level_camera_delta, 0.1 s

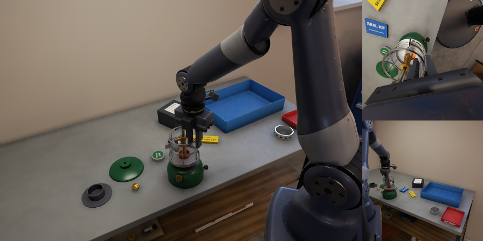R 13 532 644, 0 100 0, 83 -1 -56, 20. Base. Camera 710, -3 57 82, 100 6 0

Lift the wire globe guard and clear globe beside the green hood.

R500503500500500500482 B500500500
